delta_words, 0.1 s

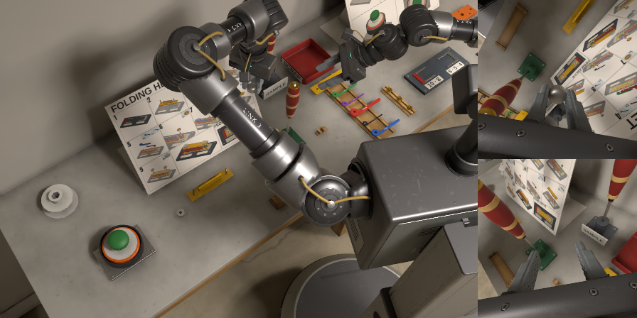R 240 1140 951, -75 66 0, -1 0 100, 55. L 39 1071 860, 0 100 -1, -89 0 46, 26. Camera 1359, 0 86 51, 100 0 0

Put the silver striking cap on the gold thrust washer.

R right 0 L right 35 up 26 away 18 tipaway 1 ccw 9 close 25
